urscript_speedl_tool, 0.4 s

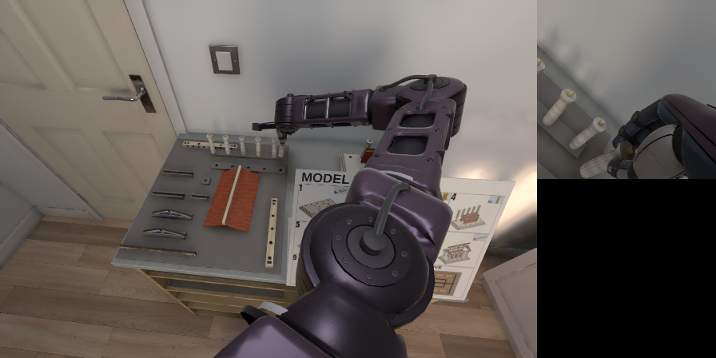R 43 485 560, 3 100 6, 5 -6 100, 9, tips 13 29 104, 20 50 105, 5 50 105, -8 34 53, -18 33 48. Base. Head -56 50. Camera 615, 0 77 64, 100 0 0

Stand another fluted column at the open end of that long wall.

speedl(in_tool([-0.228, 0.024, 0.014, 0.04, -0.04, 0.24]), a=5)
rq_move(255)
set_thumb([0.000, 0.000, 0.000])
set_index([0.000, 0.000, 0.000])
set_middle([0.000, 0.000, 0.000])
set_ring([0.000, 0.000, 0.000])
set_little([0.000, 0.000, 0.000])
set_base([0.000, 0.000, 0.000])
set_head([0.00, 0.00])
